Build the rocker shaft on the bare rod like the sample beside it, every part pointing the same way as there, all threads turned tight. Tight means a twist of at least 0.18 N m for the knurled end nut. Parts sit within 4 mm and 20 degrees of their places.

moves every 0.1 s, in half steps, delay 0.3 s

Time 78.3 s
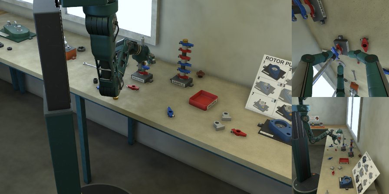C532 R498720687512582556407529478046t500468652i527516652m473515653e463702589

R503500499 B500500525
B500500515
R503498499
hold
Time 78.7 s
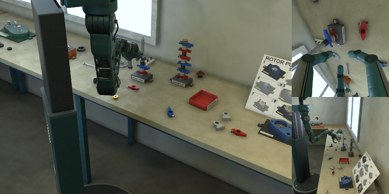C532 R483720693505582557410529467046t500468652i527516652m473515653e460702592

hold
hold
R500500500
hold
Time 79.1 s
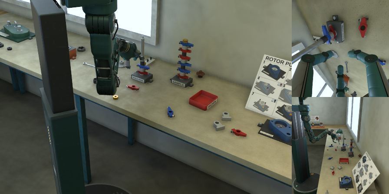C532 R481720693504582557411529466046t500468652i527516652m473515653e459702593

hold
R488506498495492496500t500501500i499500500m501499500
R473512497489484490500m499500500
R455520495480472485500
R441524494473462480500
R430530493469454479500
